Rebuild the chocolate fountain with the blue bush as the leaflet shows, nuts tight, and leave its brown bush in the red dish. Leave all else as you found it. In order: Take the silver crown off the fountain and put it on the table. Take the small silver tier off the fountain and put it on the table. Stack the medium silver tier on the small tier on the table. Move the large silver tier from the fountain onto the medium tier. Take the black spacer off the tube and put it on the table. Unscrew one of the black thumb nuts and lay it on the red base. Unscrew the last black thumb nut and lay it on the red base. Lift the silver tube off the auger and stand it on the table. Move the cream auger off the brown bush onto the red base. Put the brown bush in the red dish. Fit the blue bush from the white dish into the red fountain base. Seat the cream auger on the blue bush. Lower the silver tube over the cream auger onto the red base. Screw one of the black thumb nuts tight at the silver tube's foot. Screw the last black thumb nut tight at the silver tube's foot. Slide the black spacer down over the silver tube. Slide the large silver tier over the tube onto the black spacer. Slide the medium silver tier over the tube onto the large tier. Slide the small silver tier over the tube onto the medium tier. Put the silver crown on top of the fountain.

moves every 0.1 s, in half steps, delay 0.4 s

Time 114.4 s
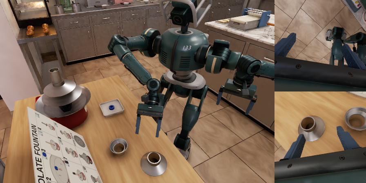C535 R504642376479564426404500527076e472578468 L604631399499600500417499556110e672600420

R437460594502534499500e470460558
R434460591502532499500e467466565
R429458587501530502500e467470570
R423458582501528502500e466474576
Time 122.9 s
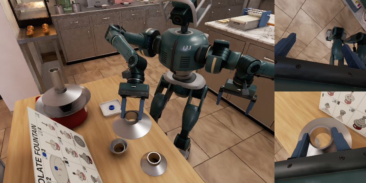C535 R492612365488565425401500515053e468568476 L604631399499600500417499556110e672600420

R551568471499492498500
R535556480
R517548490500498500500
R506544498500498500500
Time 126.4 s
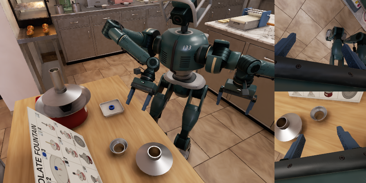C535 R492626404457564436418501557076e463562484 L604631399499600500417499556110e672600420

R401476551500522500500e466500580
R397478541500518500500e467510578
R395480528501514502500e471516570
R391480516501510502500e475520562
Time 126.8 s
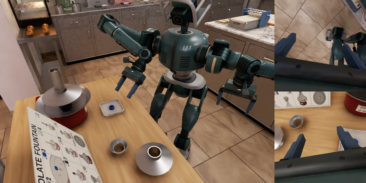C535 R475621421445564447431500572076e455559499 L604631399499600500417499556110e672600420

R390482504500506500500e479522554
R388482498e484522543
R391484494500498500500
R394484489500494500500
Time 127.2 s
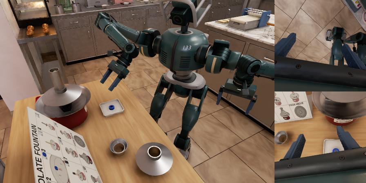C535 R454616430438564454441500581076e448560516 L604630399499600500417499556110e672600420

R394486489500490500500
R402484493498486501500
R422486501498486501500
R447488508498488501500e490526524
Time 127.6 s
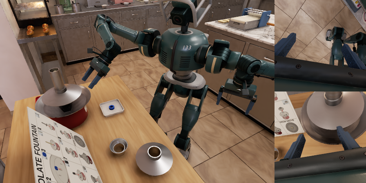C535 R431612430438564456442500582076e444565526 L604631399499600500417499556110e672600420

R475492506e493520515
R492498503500498500500
hold
hold
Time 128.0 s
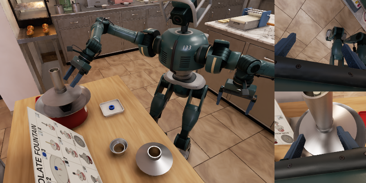C535 R410609429442565451436500577076e442570531 L604631399499600500417499556110e672600420

R493510493
R484520484
R477526477
R477526477
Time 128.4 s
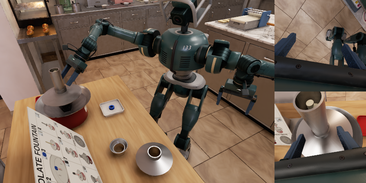C535 R407608430443564449433500574076e441573533 L604631399499600500417499556110e672600420

R479524481
R485518486
R491510491
hold
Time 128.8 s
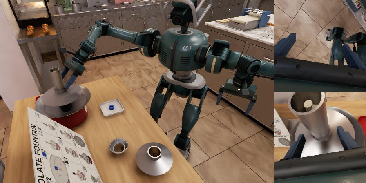C535 R404611427443564449433500575076e441574530 L604631399499600500417499556110e672600420

hold
R501500502500500500488
hold
hold
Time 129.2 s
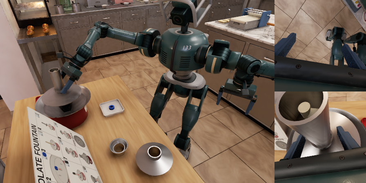C535 R401615424443564449433500575076e440575527 L604631399499600500417499556110e672600420

hold
R500500500500500500486
hold
hold
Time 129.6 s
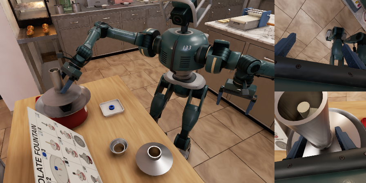C535 R401615424443564449433500575064e440575527 L604631399499600500417499556110e672600420

hold
hold
R500500500500500500496
hold
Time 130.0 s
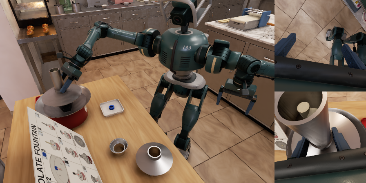C535 R401615424443564449433500575054e440575527 L604631399499600500417499556110e672600420

hold
R500484500
R500466500
R502438499
R502420499e510470497
R500410500e514464495
R500408500
R500410500
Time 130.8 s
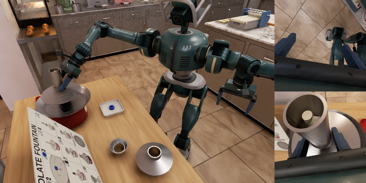C535 R401611425443565449433500575053e441574527 L604631399499600500417499556110e672600420

R500414497
R500428500
R500446500
R500472500
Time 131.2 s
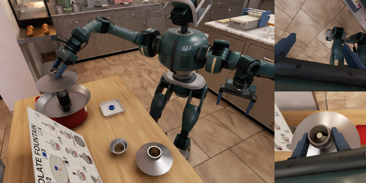C535 R401593425443565449433500575053e443568526 L604631399499600500417499556110e672600420

hold
R500496500
hold
R503498498
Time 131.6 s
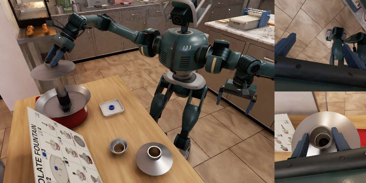C535 R401579425443565449433500574053e445564524 L604631399499600500417499556110e672600420

R519502489
R537500476501498502500
R555486463501496502500e515478472
R570470453500496500500e524468461
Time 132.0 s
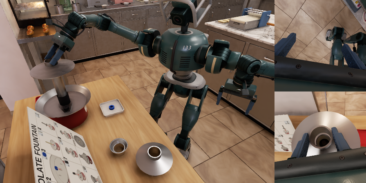C535 R401579424443564449433500575053e446563523 L604631399499600500417499556110e672600420

R579456446500494500500e529466455
R583452441500490500500e533468450
R585456440498488501500
R589466439498488501500
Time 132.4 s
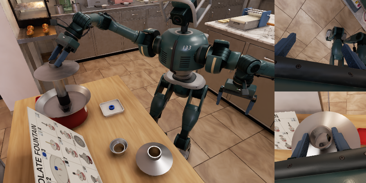C535 R409577418444564448432500573053e447561520 L603630399499600500417499556110e672600420

R591482438500486500500
R594496436500484500500
R594512438500484500500
R593524441500482500500
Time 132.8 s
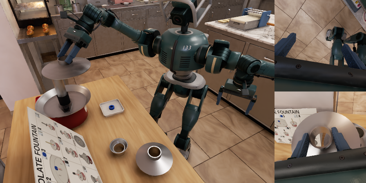C535 R427568406447564444427500568053e454554510 L604631399499600500417499556110e672600420

R592538442500480500500e523502459
R587546443498480501500e521506461
R585554447500480500500e517514461
R583558448499478498500e515520460
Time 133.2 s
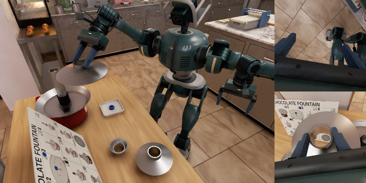C535 R447569393454565439420500560053e460552499 L604631399499600500417499556110e672600420

R583564451499478498500e515522460
R580568453500478500500e515526460
R576570456500478500500e515528460
R575574457500478500500e517532458
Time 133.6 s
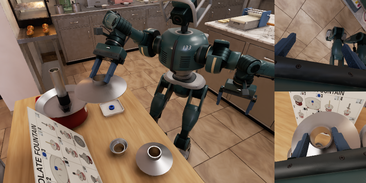C535 R465579381463565433412499548053e465554490 L604631399499600500417499556110e672600420

R572574459500478500500e518534460
R572576459500478500500
R572578459498478501500
R570578460497480500500
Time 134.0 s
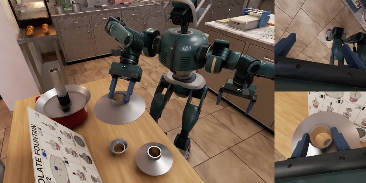C535 R482594371475565428406500533053e468559481 L604631399499600500417499556110e672600420

R569580463499482498500
R565578464500482500500
R558572468500484500500
R546562475500488500500
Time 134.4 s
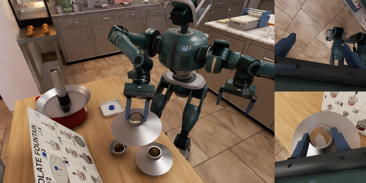C535 R497611361486564425402499517053e473567472 L604631399499600500417499556110e672600420

R527550486500492500500
R511540495
R500528500500498500500
R500520500
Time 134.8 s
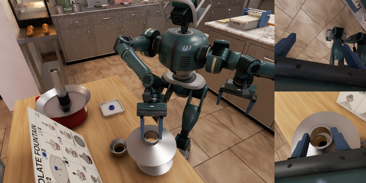C535 R510627354496564424400500505053e480578464 L604631399499600500417499556110e672600420

R500510500
hold
R501500502
hold
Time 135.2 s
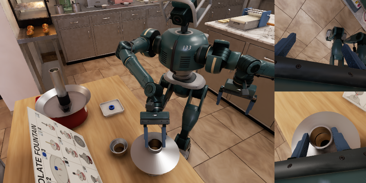C535 R512635353498565424400500502053e482584461 L604631399499600500417499556110e672600420

R500500500500500500523
hold
hold
hold
hold
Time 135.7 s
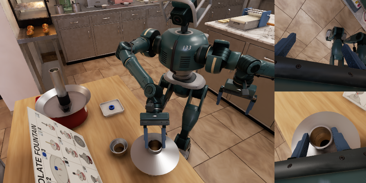C535 R512636353498564423400500502053e482585461 L604631399499600500417499556110e672600420

hold
hold
hold
R500490514e493480507
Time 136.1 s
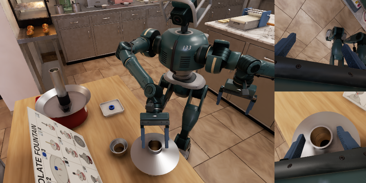C535 R512636353498564423400500502076e482585461 L604631399499600500417499556110e672600420

R498476528500502500500
R491462543500510500500
R485458555500520500500
R477466571500526500500
R469478584500530500500
R462488598500536500500
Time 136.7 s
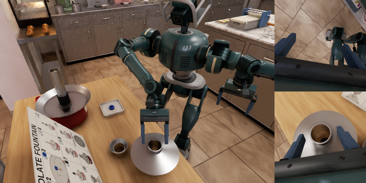C535 R512633356497564423400500504076e480581463 L604631399499600500417499556110e672600420

R461490608503540500500e476454542
R459490612503540500500e481454543
R455488613501540502500e480460544
R447490611500540500500e476466546
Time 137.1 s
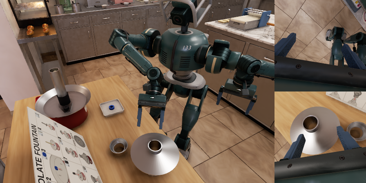C535 R507626372483564425403500523076e474571470 L604631399499600500417499556110e672600420

R439490607502540499500
R430490601503538500500
R419488594503536500500
R409490582503532500500e463488565
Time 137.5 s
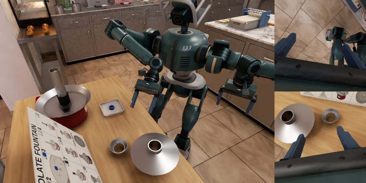C535 R498624396462564433413500549076e469562479 L604631399499600500417499556110e672601420

R402492572501530502500e461492569
R394492558500528500500e458502572
R389494544502524499500e459512571
R385496532503518500500e463518568
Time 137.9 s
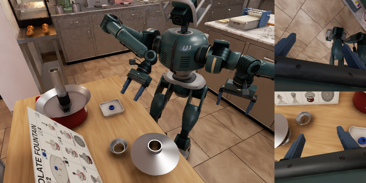C535 R485622414448564443427500568076e461558491 L604631399499600500417499556110e672600420

R383496522501514502500e466522563
R385496511e471524560
R384498502500504500500e468540555
R384500496500498500500e469550549
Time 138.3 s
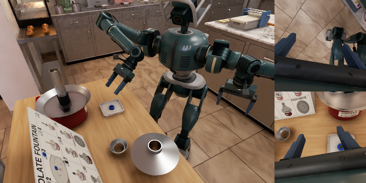C535 R460620428438565456442500582076e453558506 L604631399499600500417499556110e672600420

R383502494500494500500
R386500495498486501500
R393498498498480501500e481544546
R415498504498480501500e486538542
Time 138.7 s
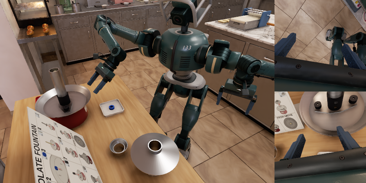C535 R436619430436565459446500584076e446564519 L604631399499600500417499556110e672601420

R443498509498484501500e493524535
R473496507498490501500e497514520
hold
hold
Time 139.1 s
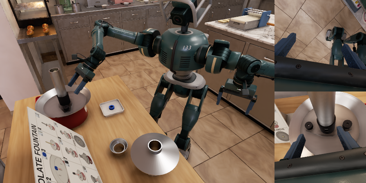C535 R412619429440565453438500578076e441574528 L604630399499600500417499556110e672600420

R502500499500500500500
R499502498
R491510491
R484518484
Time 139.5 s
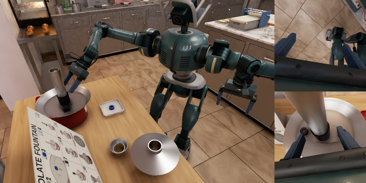C535 R407619430443564449433500574076e440577533 L604631399499600500417499556110e672600420

R478524479
R475528476
R479524481
R485518486
R493510493
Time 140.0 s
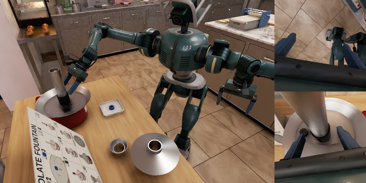C535 R405621429443564449433500574076e440578531 L604631399499600500417499556110e672600420

R498502497
hold
R500500500500500500488
hold
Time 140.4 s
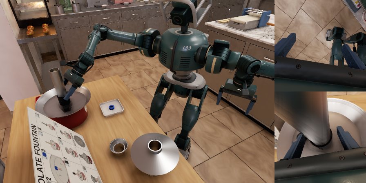C535 R401626425443564449433500574076e439579526 L604631399499600500417499556110e672600420

hold
hold
R500500500500500500486
hold
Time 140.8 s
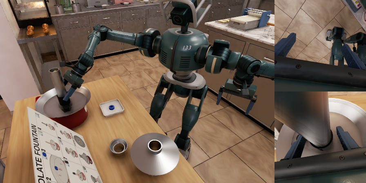C535 R400626424443564449433500574070e439580526 L604631399499600500417499556110e672600420

hold
hold
hold
R500500500500500500496
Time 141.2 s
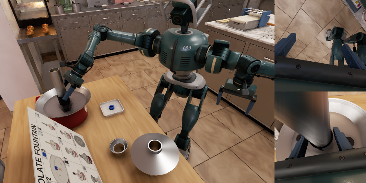C535 R401626424443564449433500574056e439580526 L604631399499600500417499556110e672600420

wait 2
R500482500
R500462500
R500436500
R500418500e510466500
R499406498
R500406500
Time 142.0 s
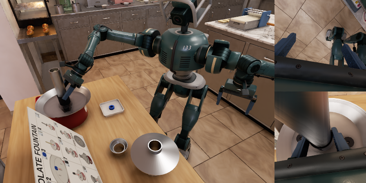C535 R401625424443564449433500574053e439579526 L604631399499600500417499556110e672600420

R500406500
R499406498
R499406498
R500410497e517464486
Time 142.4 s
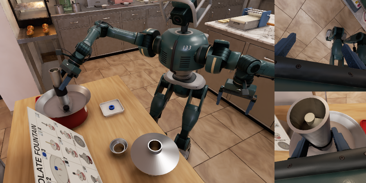C535 R400609424443564449433500574053e441573527 L604631399499600500417499556110e672600420

R500422500
R500440500
R500470500
R499490498
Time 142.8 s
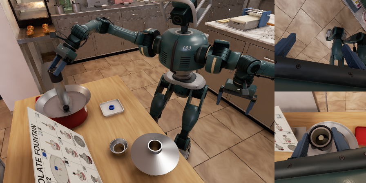C535 R400589424443564449433500574053e444568525 L604631399499600500417499556110e672600420

hold
R500500500
R503500500
R512502496500498500500
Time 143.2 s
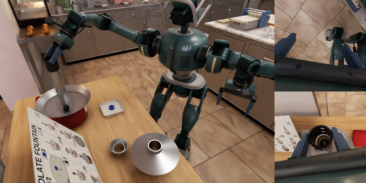C535 R401577424443564449433500574053e446563523 L604631399499600500417499556110e672600420

R525500490500494500500
R540480484500490500500
R552456480500486500500
R563434475500482500500
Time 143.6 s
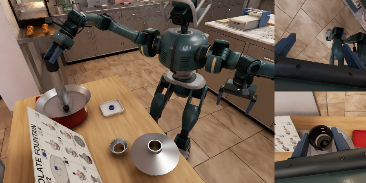C535 R401577424443564449433500574053e446562523 L604631399499600500417499556110e672600420

R571428472500482500500
R575438471500484500500
R575458471500486500500e523472481
R569486473500488500500e517480486
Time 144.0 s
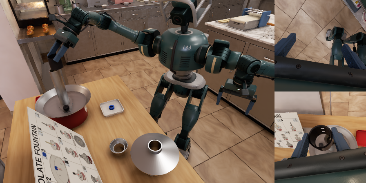C535 R408573421447564445428500570053e447561522 L604631399499600500417499556110e672600420

R565514474500488500500e507492493
R560546474500488500500
R557572477500488500500
R551590479500488500500
